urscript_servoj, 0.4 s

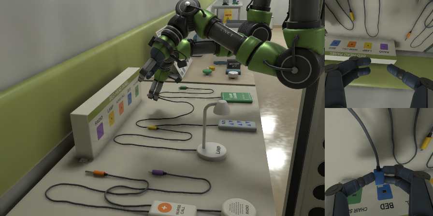R joints -24 1 89 -40 -90 -60, 508 -113 73, 32 8 -95, -3 100 7, 12, tips 0 -14 126, 12 15 130, -12 15 130. L joints -25 -13 128 -50 -96 -68, 467 171 250, 59 -2 -81, 4 100 0, 32, tips 0 25 130, 12 -24 131, -12 -24 131. Torso joints 806. Base. Camera 205 1013 523, 21 -90 -39, -98 -22 -3
servoj([-0.4256, 0.0230, 1.5574, -0.6897, -1.5792, -1.0536]) # right
rq_move(230) # right
set_thumb([0.000, -0.014, 0.126]) # right
set_index([0.012, 0.015, 0.130]) # right
set_middle([-0.012, 0.015, 0.130]) # right
servoj([-0.4293, -0.2347, 2.2293, -0.8794, -1.6694, -1.1846]) # left
rq_move(191) # left
set_thumb([0.000, 0.025, 0.130]) # left
set_index([0.012, -0.024, 0.131]) # left
set_middle([-0.012, -0.024, 0.131]) # left
set_torso([0.806])
set_base([0.000, 0.000, 0.0000])

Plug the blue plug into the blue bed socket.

servoj([-0.3744, 0.2511, 1.2768, -0.6081, -1.6455, -1.1683]) # right
rq_move(255) # right
set_thumb([0.000, 0.005, 0.114]) # right
set_index([0.012, -0.002, 0.120]) # right
set_middle([-0.012, -0.002, 0.120]) # right
servoj([-0.4318, -0.2384, 2.2336, -0.8805, -1.6705, -1.1830]) # left
set_base([0.000, 0.000, -0.0001])
